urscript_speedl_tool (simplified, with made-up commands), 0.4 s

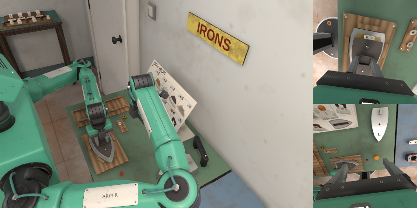R -33 672 609, 0 100 0, 52 0 -85, 110. L -234 891 703, 1 100 1, 87 -1 48, 38. Base. Camera 936, 3 67 74, 100 -4 0

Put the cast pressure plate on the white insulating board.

right: speedl(in_tool([0.000, 0.000, 0.000, 0.00, 0.00, 0.00]), a=5)
right: rq_move(0)
left: speedl(in_tool([0.002, 0.000, 0.025, 0.00, 0.00, 0.00]), a=5)
left: rq_move(189)
set_base([0.000, 0.000, 0.000])
